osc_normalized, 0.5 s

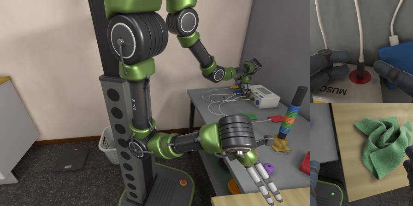R 447 -215 173, 55 1 -84, 33 -92 20, 126, tips 0 -75 146, 12 74 147, -12 74 147. L 462 668 33, 1 -13 -99, -42 90 -12, 31, tips 0 25 129, 12 -23 130, -12 -24 131. Base. Camera 297 -621 639, -35 79 -50, 92 38 -5

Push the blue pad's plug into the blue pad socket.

[0.000, 0.000, 0.000, 0.000, 0.000, 0.000, -1.00, 0.000, 0.000, 0.000, 0.000, 0.000, 0.000, 0.000, 0.000, 0.000, -0.382, -0.216, 0.093, 0.053, 0.003, 0.427, 0.45, 0.000, -0.020, -0.004, 0.000, 0.006, 0.000, 0.000, 0.017, 0.000, 0.000, 0.000, 0.000]
